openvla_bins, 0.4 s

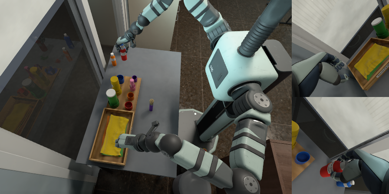R -148 -299 1049, -1 49 87, -98 -17 9, 31, tips 13 17 104, 18 61 105, 3 62 105, -10 55 102. L -85 199 708, -15 46 88, 97 24 4, 24, tips 12 -21 104, 17 -58 105, 3 -58 105, -10 -58 102. Base. Camera 971, 1 -50 -87

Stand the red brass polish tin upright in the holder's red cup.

148 167 100 128 121 117 53 128 128 128 128 128 128 128 128 128 128 128 128 128 128 128 128 128 128 79 128 128 128 128 128 128 128 128 128 128 128 128 128 128 128
